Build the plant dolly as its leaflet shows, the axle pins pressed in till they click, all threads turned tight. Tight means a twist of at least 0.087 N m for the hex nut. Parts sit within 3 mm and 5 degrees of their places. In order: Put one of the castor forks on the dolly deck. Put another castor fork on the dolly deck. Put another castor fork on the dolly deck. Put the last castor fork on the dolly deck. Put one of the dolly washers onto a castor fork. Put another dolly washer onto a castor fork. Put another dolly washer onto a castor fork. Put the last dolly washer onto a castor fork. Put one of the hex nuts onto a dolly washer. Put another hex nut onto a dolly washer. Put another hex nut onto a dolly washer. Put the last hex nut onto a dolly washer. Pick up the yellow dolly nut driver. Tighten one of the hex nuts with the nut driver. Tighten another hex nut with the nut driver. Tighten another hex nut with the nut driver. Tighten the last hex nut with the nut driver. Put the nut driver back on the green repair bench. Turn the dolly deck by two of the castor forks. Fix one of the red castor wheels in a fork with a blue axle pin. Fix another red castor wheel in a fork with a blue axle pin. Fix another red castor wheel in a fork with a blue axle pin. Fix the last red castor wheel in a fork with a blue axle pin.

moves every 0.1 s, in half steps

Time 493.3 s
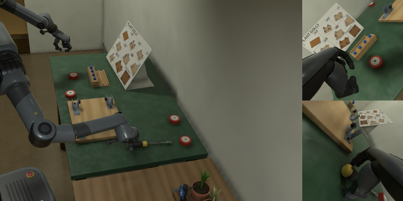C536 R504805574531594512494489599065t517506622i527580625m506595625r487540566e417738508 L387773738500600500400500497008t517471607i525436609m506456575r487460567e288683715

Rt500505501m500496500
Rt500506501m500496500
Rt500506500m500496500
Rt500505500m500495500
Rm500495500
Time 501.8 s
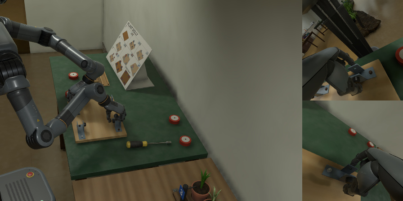C536 R481793605501600501599499510030t517513623i526575625m506544575r487540567e408760526 L424792637498600499586502551031t517487624i526424625m506456575r487459567e375728692

Rt500504500i500496500 Lt500496500i500506500
Rt500504500i500501500 Lt500496500i500506500
Rt500504500i500501500 Lt500496500i500501500
Rt500504500 Lt500495500
Rt500504500 Lt500493499i499510498
Rt500507499i499493499r500500499 Lt502477495i498527492m500500497r500500498
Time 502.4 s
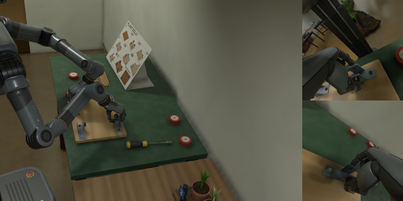C536 R481793605501600501599499510024t517518624i526575625m506544575r487540567e408760526 L424792637498600499586502551024t517482624i526428625m506456575r487459567e375728692

Rt502523495i498477494m500500497r500500497 Lt502470492i497534487r500500497
Rt504538487i497464485 Lt502477494i498526491m500500497r500500497
Rt505541484i497461482m500500497r500500497 Lt502479495i498523492m500500497r500500497
Rt506543483i497460481m500500497r500500497 Lt503475494i498527490m500500497r500500497
Rt506542483m500500497r500500497 Lt504470491i498531487m500500497r500500497
